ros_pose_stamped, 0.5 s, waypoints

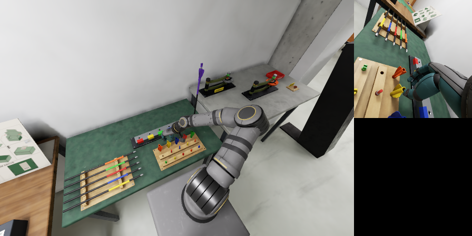R 431 -14 99, 1 0 -100, 57 82 0, 18, tips 13 23 105, 20 54 106, 5 54 105. Base. Camera 9 125 825, 59 -28 -76, -43 -90 0
pose: {position: {x: 0.4308, y: -0.0137, z: 0.0987}, orientation: {x: 0.299, y: 0.954, z: 0.001, w: 0.004}}
gripper: {position: 0.0183}
thumb: {thumb_x: 0.0129, thumb_y: 0.0235, thumb_z: 0.1046}
index: {index_x: 0.0202, index_y: 0.0544, index_z: 0.1058}
middle: {middle_x: 0.0054, middle_y: 0.0545, middle_z: 0.1050}
base: {forward: 0.0000, left: 0.0000, turn_left: 0.000}

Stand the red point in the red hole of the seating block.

pose: {position: {x: 0.3852, y: -0.0165, z: 0.0412}, orientation: {x: 0.297, y: 0.955, z: 0.001, w: 0.001}}
gripper: {position: 0.0196}
thumb: {thumb_x: 0.0130, thumb_y: 0.0235, thumb_z: 0.1038}
index: {index_x: 0.0202, index_y: 0.0543, index_z: 0.1058}
middle: {middle_x: 0.0053, middle_y: 0.0551, middle_z: 0.1050}
base: {forward: 0.0001, left: -0.0005, turn_left: 0.000}
